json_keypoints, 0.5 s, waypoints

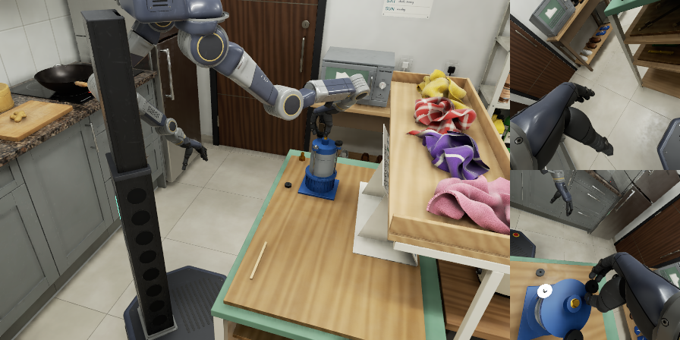R 574 -80 1031, 0 0 -100, -23 97 0, 28, tips 15 25 124, 24 68 125, 6 69 125, -10 40 66, -21 39 59. L 191 289 797, 0 0 -100, -96 -29 0, 96, tips 15 12 123, 21 -106 124, 4 -106 125, -13 -107 122, -28 -104 102. Base. Camera -230 -1092 1655, 39 75 -53, 89 -45 2
{"right": {"points": [573.9, -81.0, 1150.8, 579.2, -103.9, 1030.7, 568.2, -57.1, 1030.9], "thumb": [15.5, 25.2, 124.4], "index": [24.0, 67.8, 125.3], "middle": [6.4, 68.7, 125.0], "ring": [-10.2, 39.7, 65.5], "little": [-21.2, 39.1, 59.4]}, "left": {"points": [190.8, 289.2, 917.1, 135.3, 271.9, 797.1, 246.2, 306.1, 797.1], "thumb": [15.0, 12.0, 123.1], "index": [21.1, -105.7, 124.2], "middle": [4.0, -106.2, 125.3], "ring": [-12.6, -106.9, 121.5], "little": [-28.2, -104.4, 102.2]}, "base": [0.0, 0.0, 0.000]}

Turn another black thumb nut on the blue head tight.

{"right": {"points": [573.5, -80.5, 1150.7, 577.1, -100.4, 1030.8, 569.6, -62.0, 1030.6], "thumb": [14.5, 27.9, 124.4], "index": [24.0, 62.8, 125.3], "middle": [6.4, 63.6, 125.0], "ring": [-10.4, 40.0, 65.7], "little": [-20.8, 38.9, 59.4]}, "left": {"points": [190.9, 289.6, 916.9, 135.4, 272.7, 796.9, 246.4, 306.3, 796.8]}, "base": [0.1, 0.1, 0.000]}
